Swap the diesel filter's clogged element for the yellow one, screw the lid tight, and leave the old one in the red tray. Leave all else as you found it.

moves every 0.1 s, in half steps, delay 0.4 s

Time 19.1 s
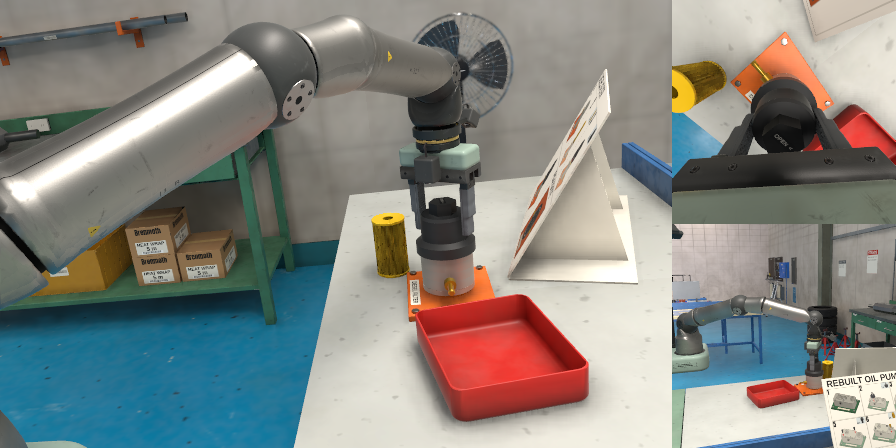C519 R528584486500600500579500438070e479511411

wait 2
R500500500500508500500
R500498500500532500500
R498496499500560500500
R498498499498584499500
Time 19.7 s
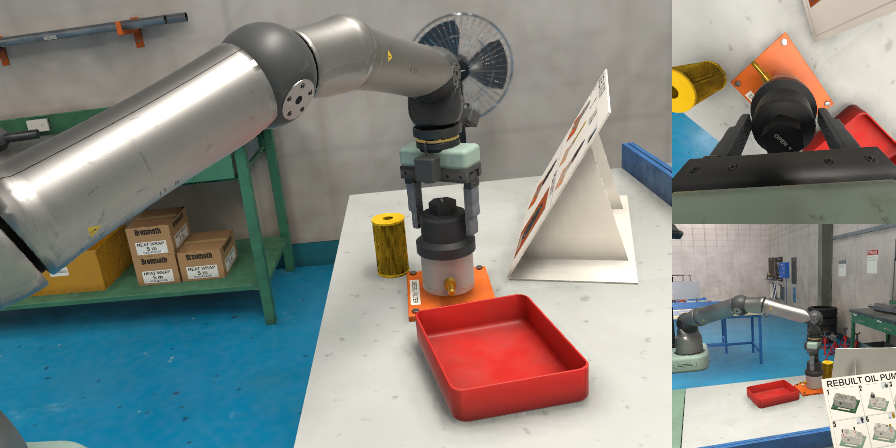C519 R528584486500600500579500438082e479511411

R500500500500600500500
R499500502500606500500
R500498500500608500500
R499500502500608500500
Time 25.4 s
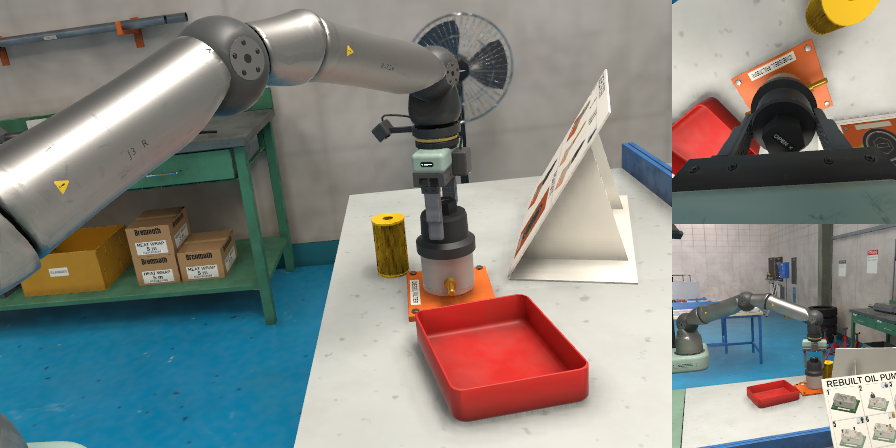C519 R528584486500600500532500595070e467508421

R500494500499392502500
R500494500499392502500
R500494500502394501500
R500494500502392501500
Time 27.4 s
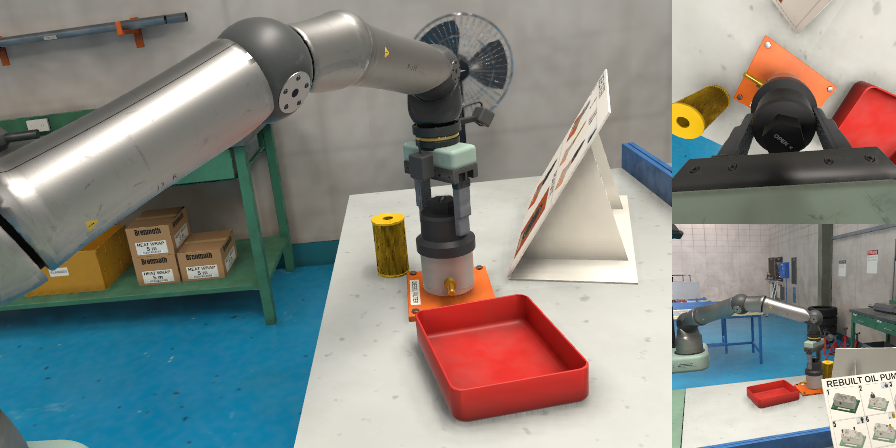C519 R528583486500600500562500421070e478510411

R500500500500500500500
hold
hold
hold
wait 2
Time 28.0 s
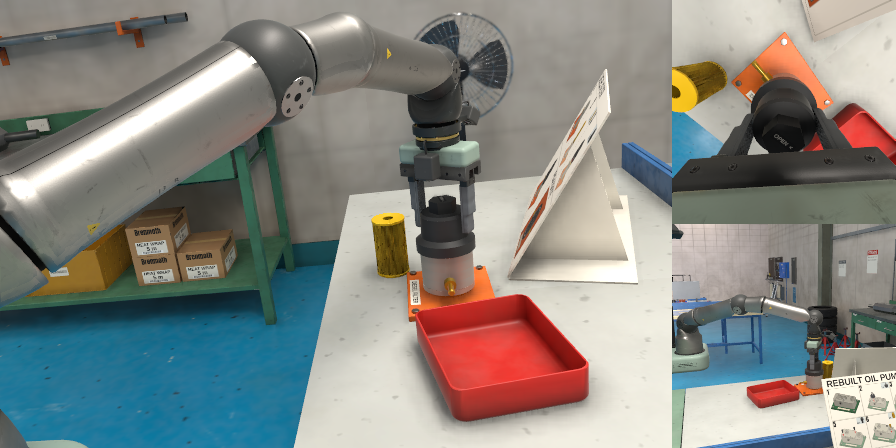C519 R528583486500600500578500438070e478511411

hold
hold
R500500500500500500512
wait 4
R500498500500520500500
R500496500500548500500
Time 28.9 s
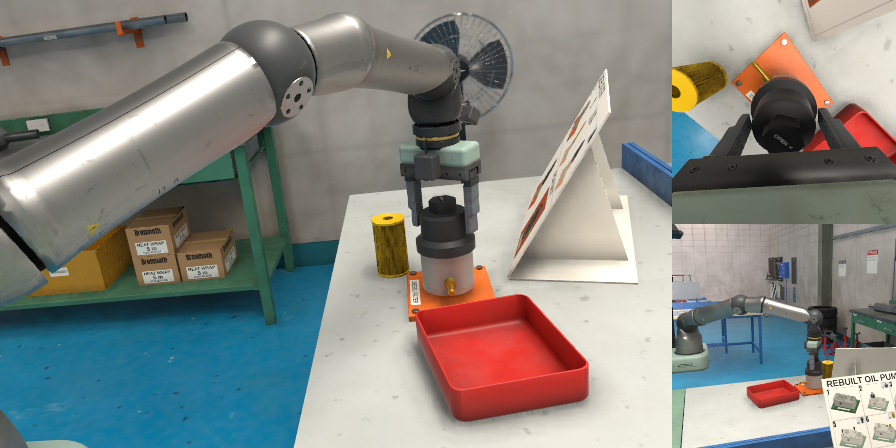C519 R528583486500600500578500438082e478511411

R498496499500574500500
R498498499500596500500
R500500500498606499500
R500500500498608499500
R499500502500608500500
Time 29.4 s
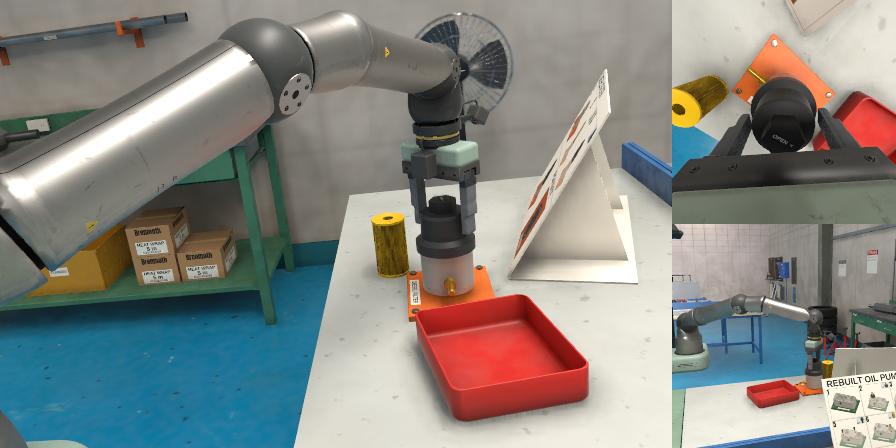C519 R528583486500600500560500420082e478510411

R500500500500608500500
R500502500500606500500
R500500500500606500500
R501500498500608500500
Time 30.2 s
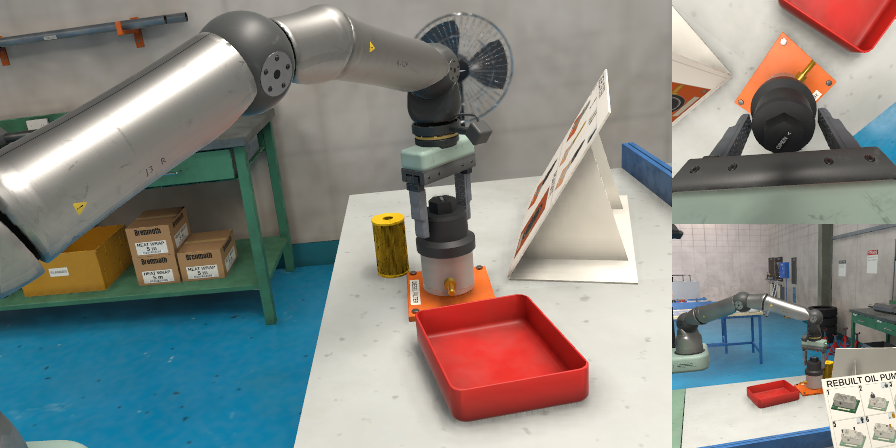C519 R528583485500600500416500446082e473508415

R500500500500606500500
R500500500500606500500
R500500500500608500500
R500500500500608500500
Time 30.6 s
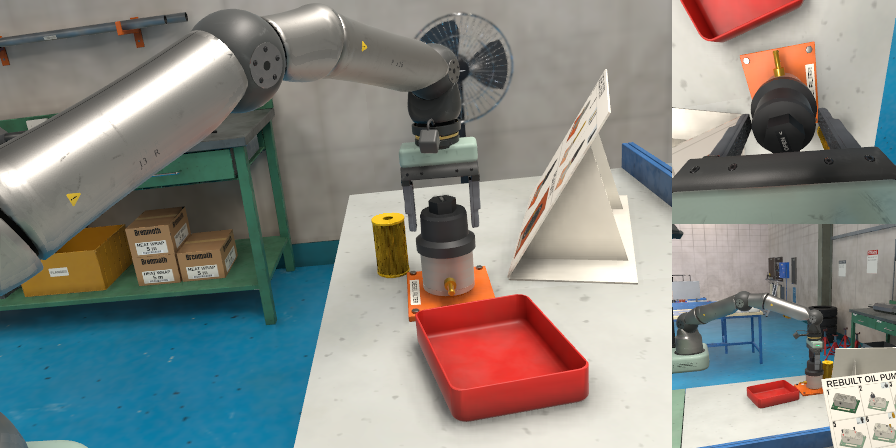C519 R528583486500600500403500526082e471507417

R500500500500608500500
R500502500500608500500
R500502500500608500500
R500500500500608500500
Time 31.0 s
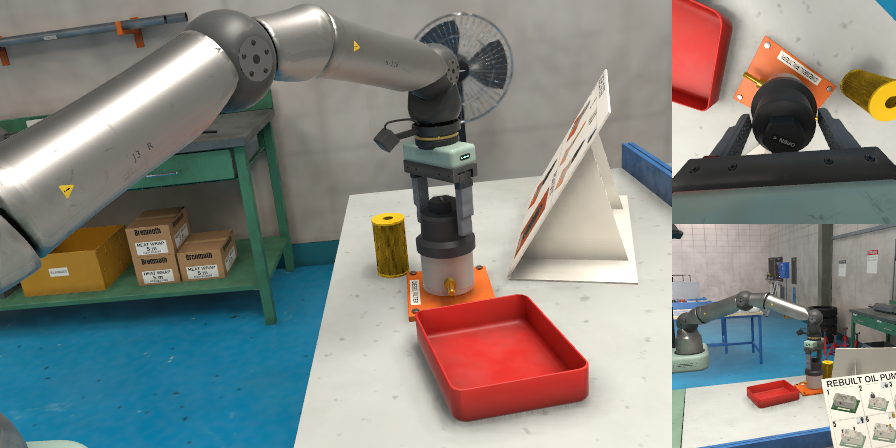C519 R528583486500600500454500589082e469507419

R500500500500606500500
R500500500500606500500
R500500500500608500500
R501500498500608500500
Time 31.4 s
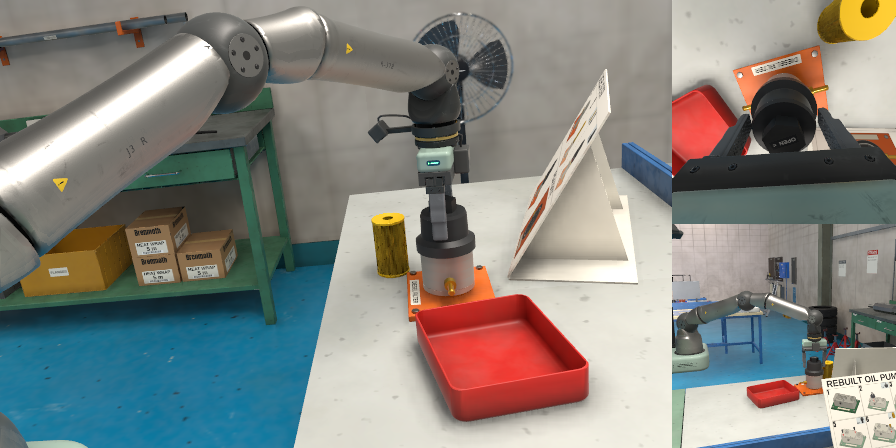C519 R528583486500600500535500594082e466508421

R500502500500608500500
R500502500500606500500
R500500500500606500500
R500500500500594500500
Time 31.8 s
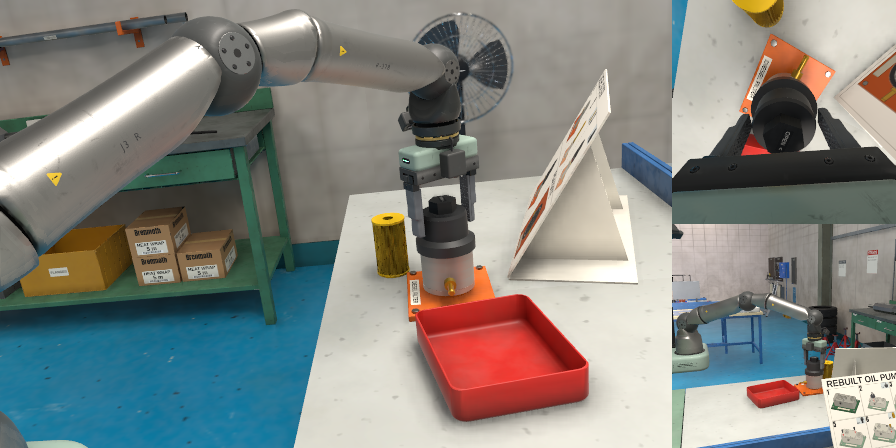C519 R528583486500600500593500537082e464508423

R500500500500576500500
R500500500500546500500
R500500500500518500500
hold
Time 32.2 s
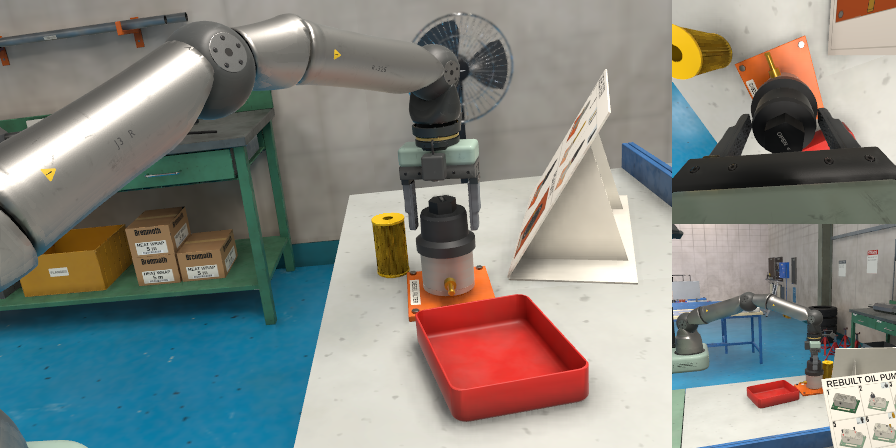C519 R528583486500600500591500458082e462509425

hold
R500500500500500500460
R500500500500500500460
R500500500500500500460
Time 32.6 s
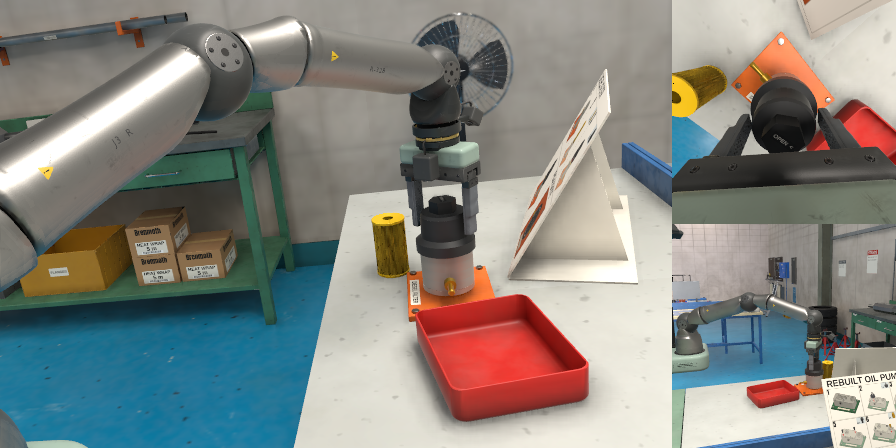C519 R528584485500600500574500433082e461510426

R500500500498500499490
R500500500498498499490
R500500500500480500490e505496494
R500498500500452500500
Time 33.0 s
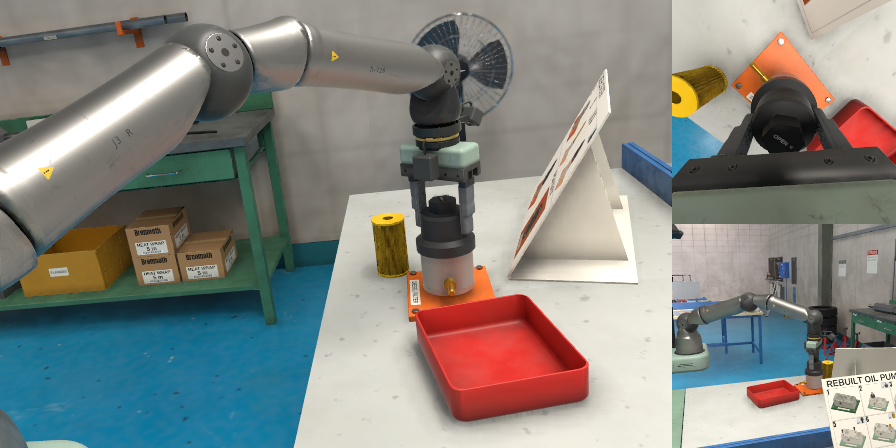C519 R528584486500600500574501433071e461510426

R500498500500426500500
R500498500500404500500
R500498500500394500500
R500498500500392500500
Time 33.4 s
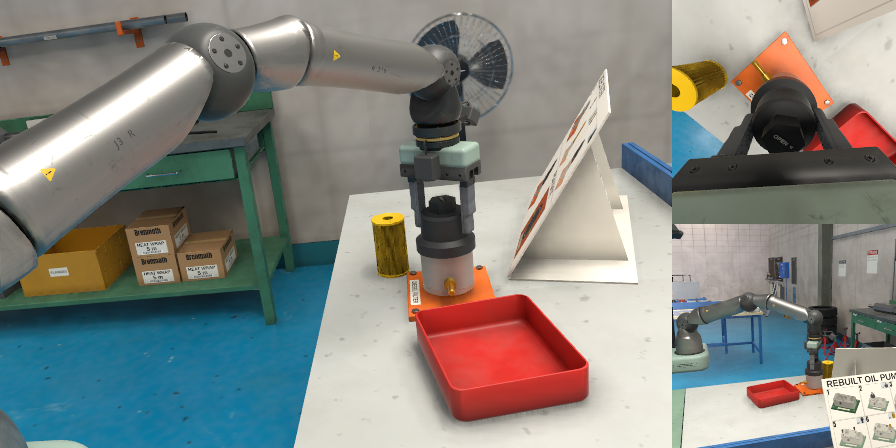C519 R528584486500600500582500442071e462510426

R500498500500392500500
R500498500500394500500
R500496500500394500500
R500496500502392501500
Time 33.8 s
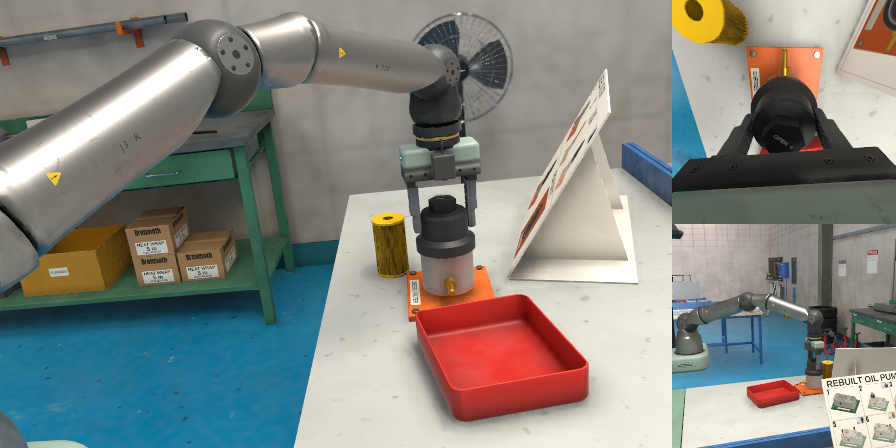C519 R528583485500600500599500513071e464509424

R500496500502392501500
R498496499500392500500
R498496499500392500500
R498496499500392500500
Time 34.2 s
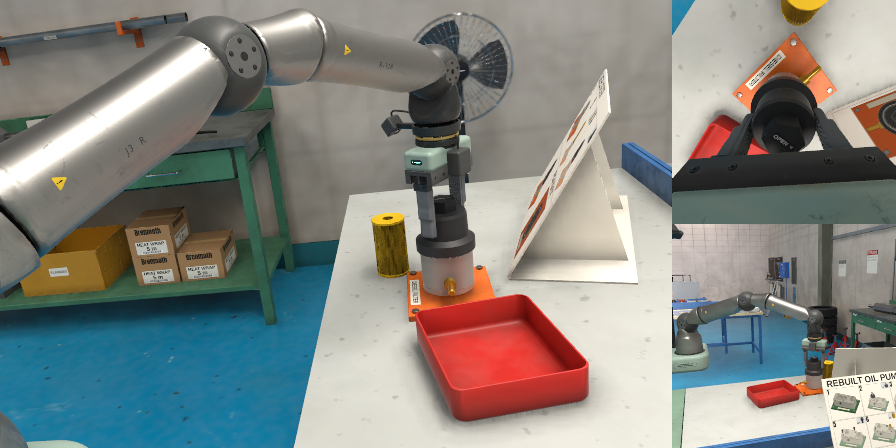C519 R528583486500600499558500582071e466508422

R498496499499392502500
R498494499499394502500
R498494499499392502500
R498494499500392500500
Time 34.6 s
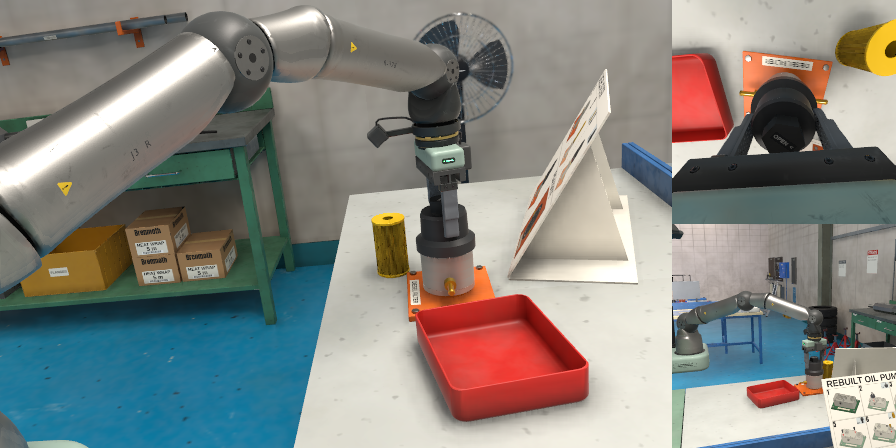C519 R528583486501600500478500598071e467507420

R498494499500392500500
R498494499499392502500
R500494500499392502500
R500494500499394502500
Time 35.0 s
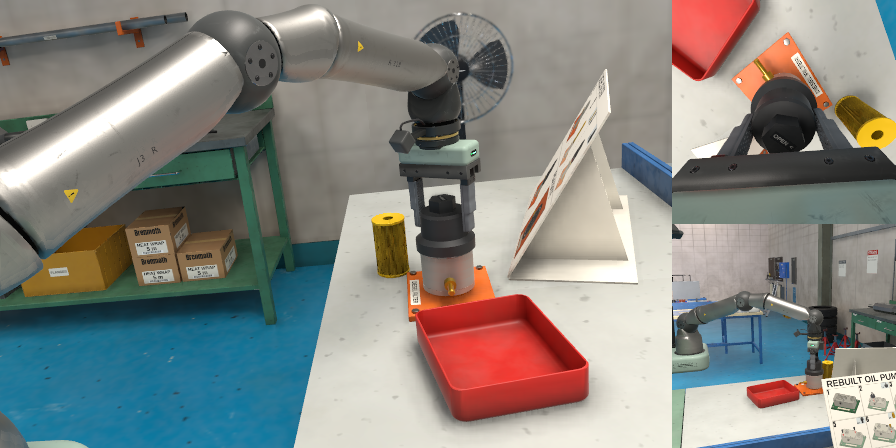C519 R528583486500600500413500549071e470507418

R500494500501394503500
R500494500501392503500
R500494500499392502500
R500494500499392502500
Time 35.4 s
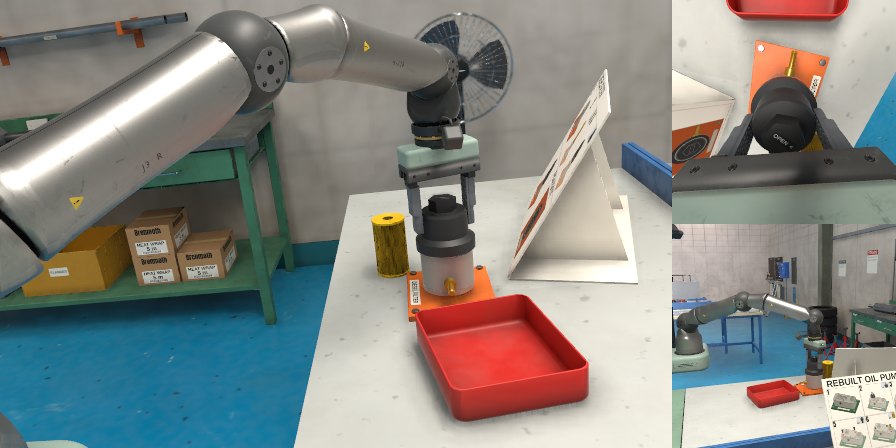C519 R528583486501600500405501469071e472508416

R500494500499392502500
R500494500499394502500
R500494500498394499500
R500494500498392499500
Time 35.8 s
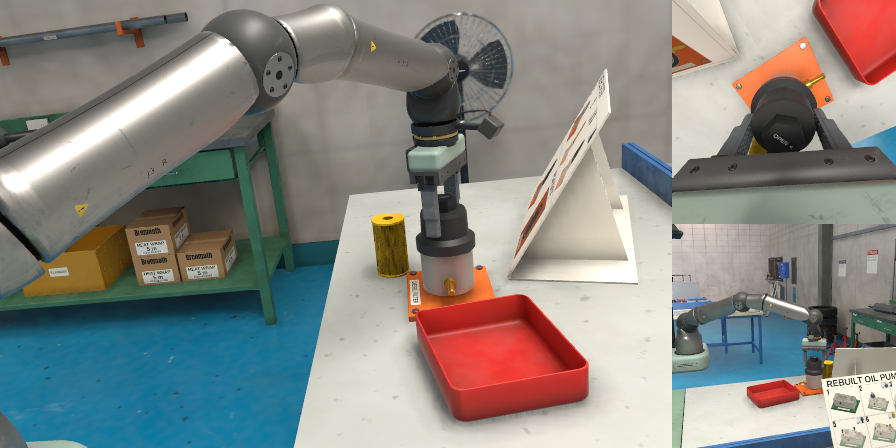C519 R528583486501600500459501409071e474508414

R500494500498406499500
R500494500498424499500e511510494
R500494500498452499500
R500500500500482500500
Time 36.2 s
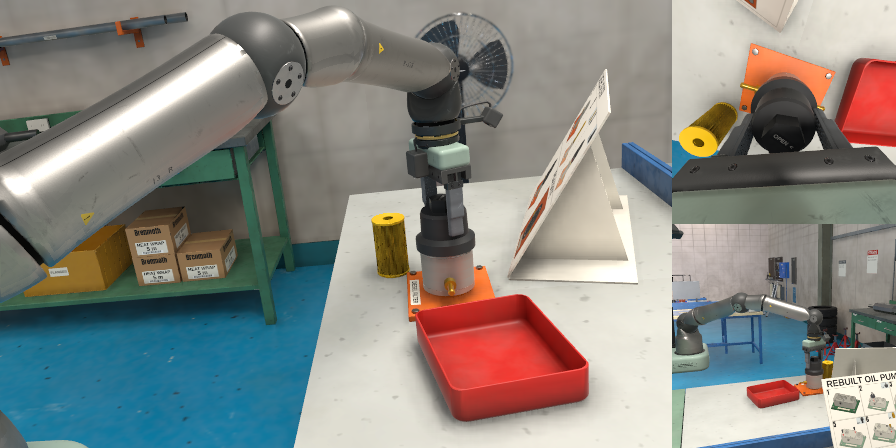C519 R528583486500600500540500408071e476508412

hold
hold
R500484500
R498466499
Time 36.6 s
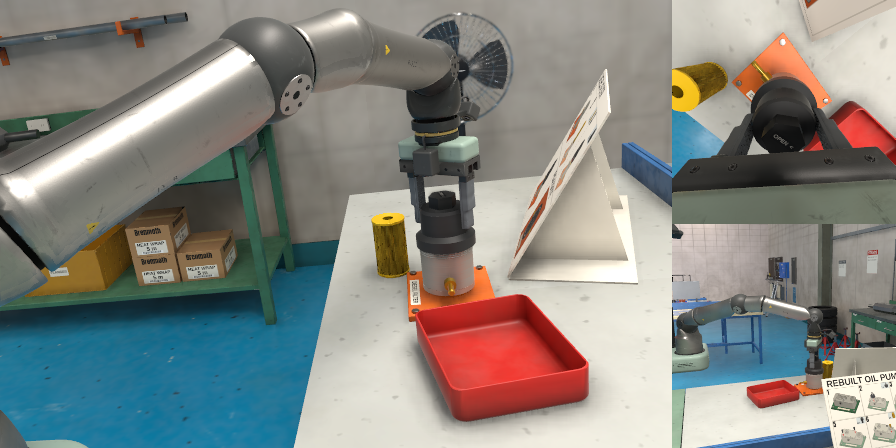C519 R528582486500600500578500438070e478510411

R494440499
R486422498
R455434493500502500500
R422460487500506500500
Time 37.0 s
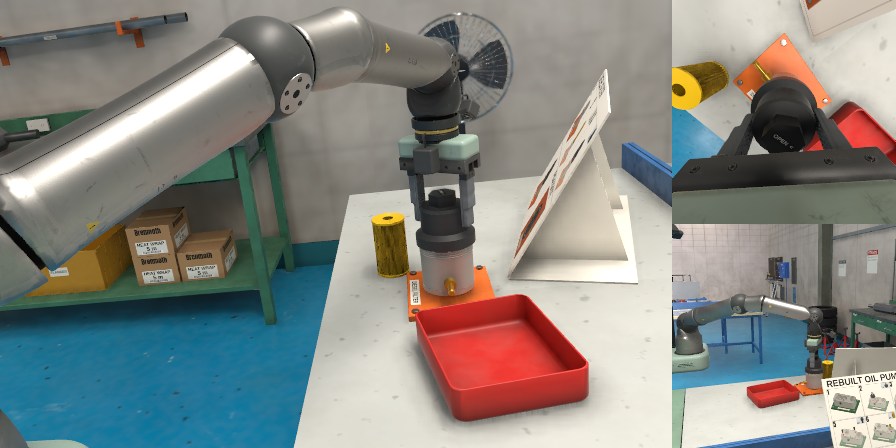C519 R528580486500600500578500437070e478510411

R403484481499508502500
R399502481499508502500
R403518483500510500500
R411536484500510500500
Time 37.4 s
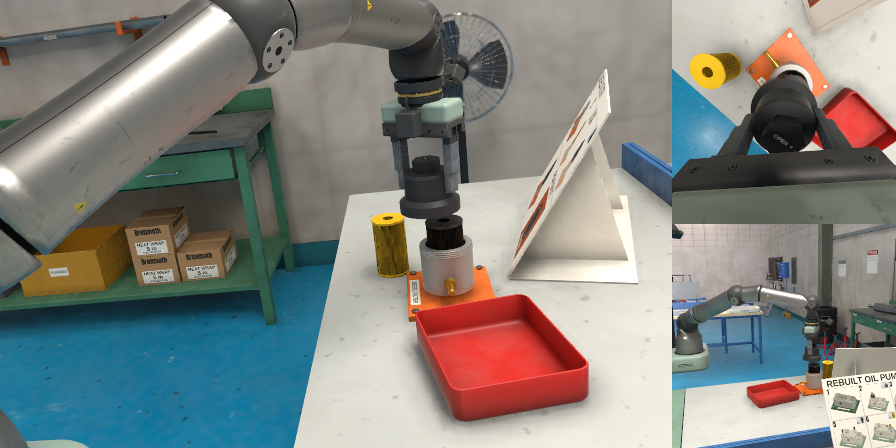C519 R521566485501600500577500436070e475499408

R444566488499510502500
R477592496499510502500
R494604499499510502500
R498602499500510500500
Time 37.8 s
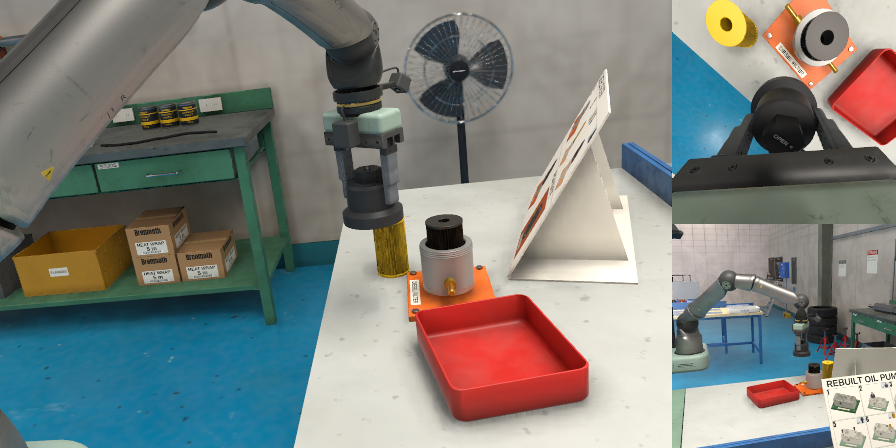C519 R499568480501600501572500431070e468482400

R500590500501508498500
R500574500500506500500
R500550500
R501530498
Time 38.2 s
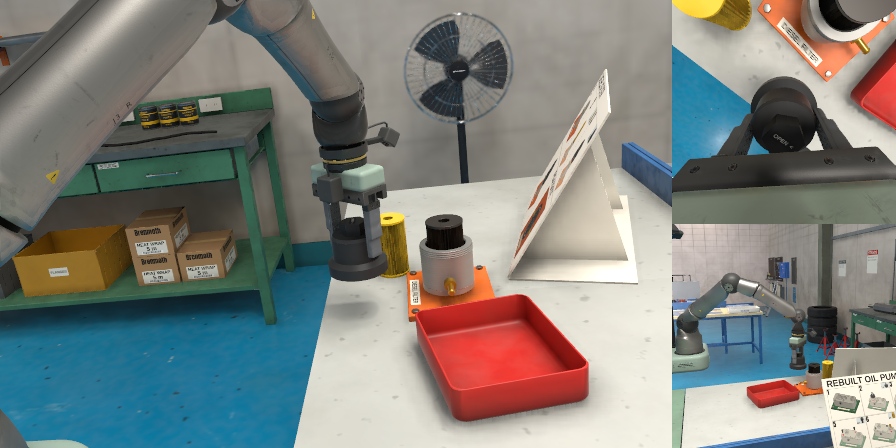C519 R493589479499600500567500426070e468485403

R500514500501500498500
hold
hold
R500502500500500500518
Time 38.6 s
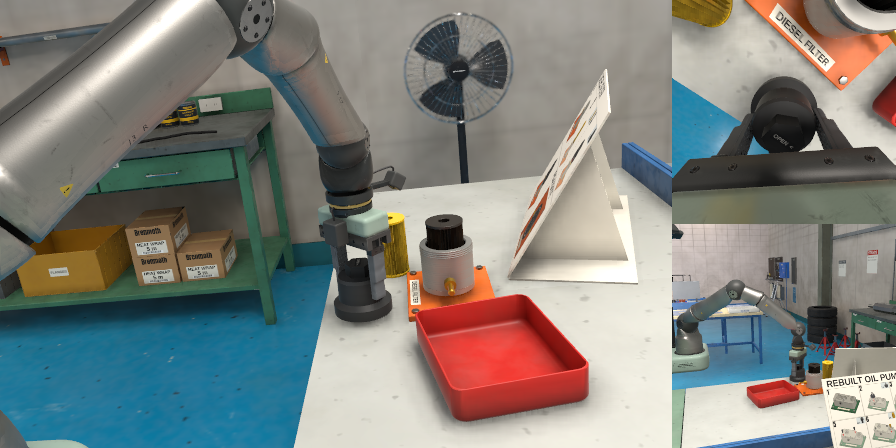C519 R494603479499600500564500423070e471493408

hold
hold
hold
R500488500
R500466500
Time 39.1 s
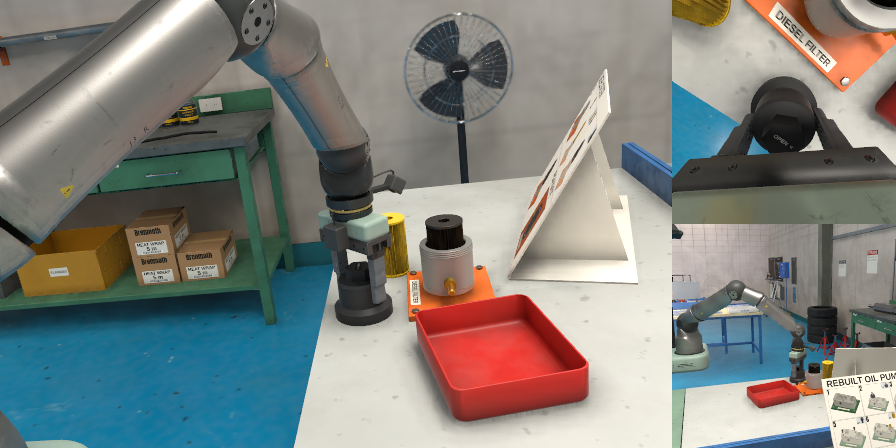C519 R493604479500600500564500423070e471494408

R500440500
R500416500
R503404499
R506400501500502500500
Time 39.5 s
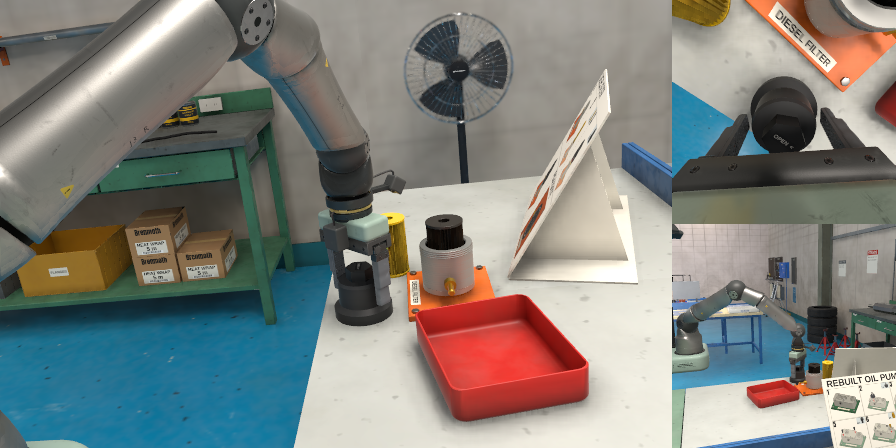C519 R493603479500600500564500423089e471493408

R526416505500504500500
R559442511500506500500
R585470516499506502500
R597490517499506502500
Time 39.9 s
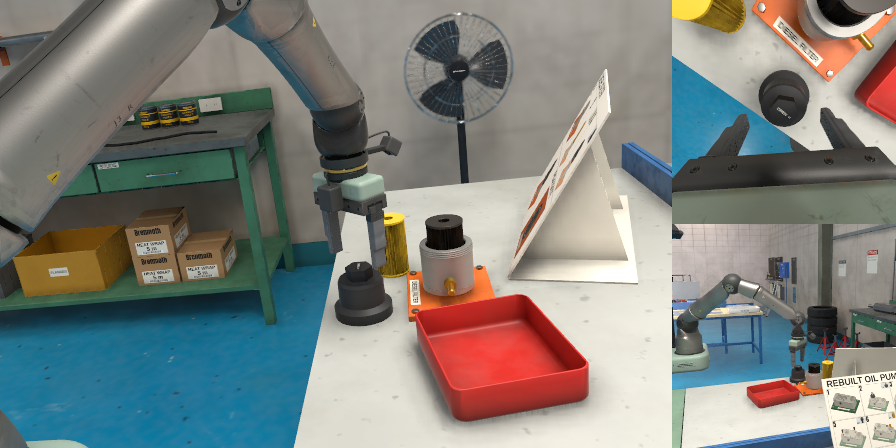C519 R494586479500600500564500423089e468485403

R597506517500506500500
R597516517
R578536513499504497500
R544560509499504497500
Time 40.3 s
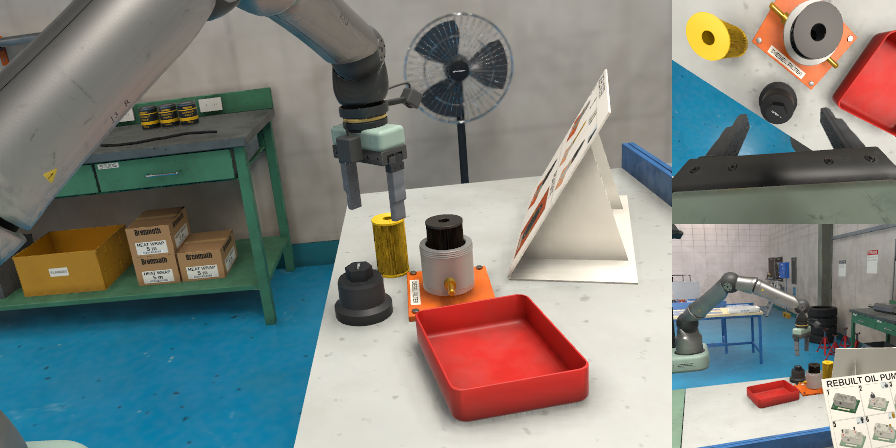C519 R505572482500600500561500421089e470486403

R517564506501502498500
R508552501
R503530499
R500512500
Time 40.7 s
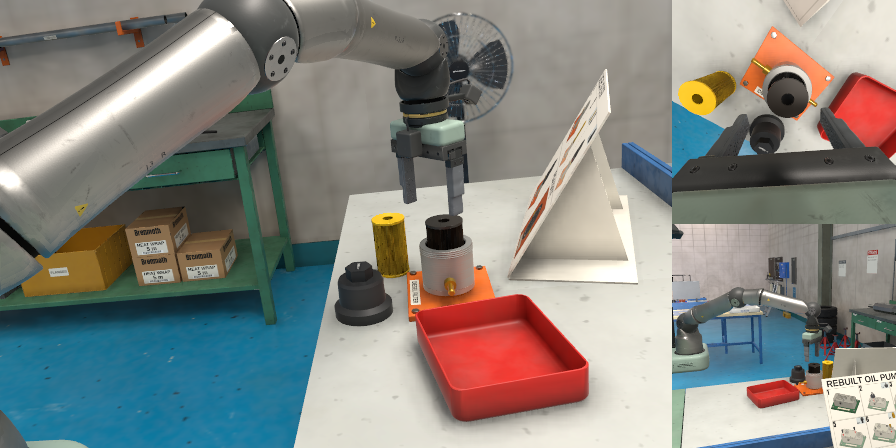C519 R525576485500600500558500418089e476504410

hold
hold
R499500502500500500460
R499500502500500500460
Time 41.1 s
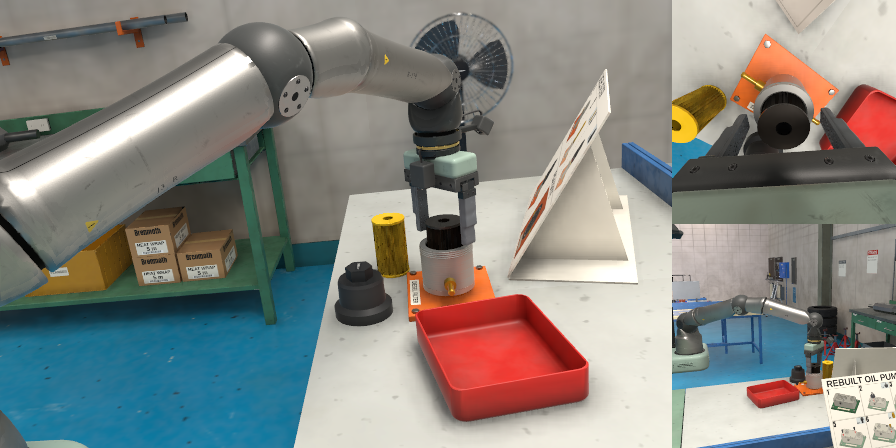C519 R528587486500600500557500418089e478511412

R498500499499500502460
R498500499500500500460
R500500500500500500490
R500500500500500500490
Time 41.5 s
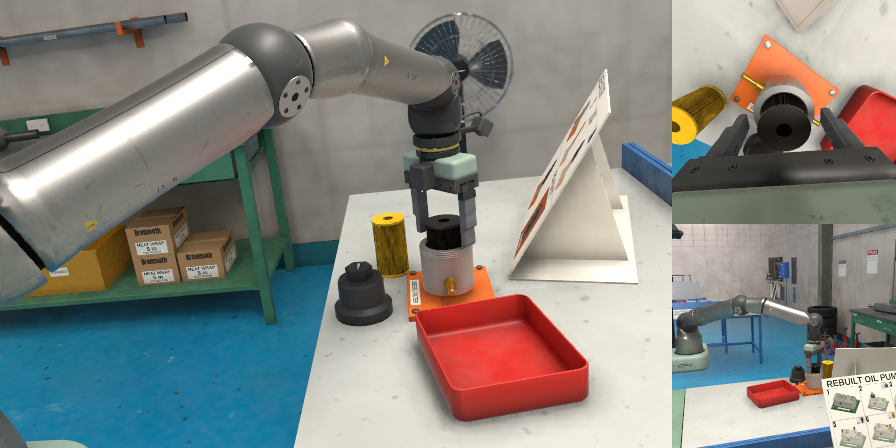C519 R528587486500600500557500418074e477511412

R500488500500500500490
R500466500
R500444500
R500430500
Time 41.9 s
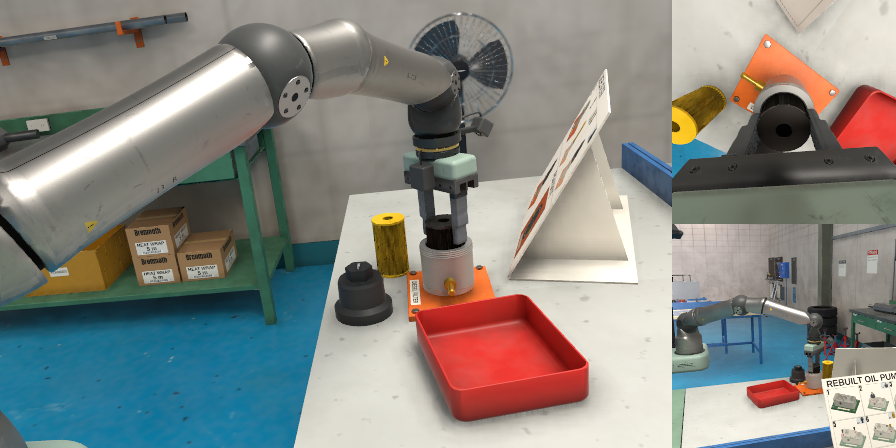C519 R528587486500600500557500418056e477511412

R499422497499502502500
R500424496
R502436477500502500500
R505454441500502500500
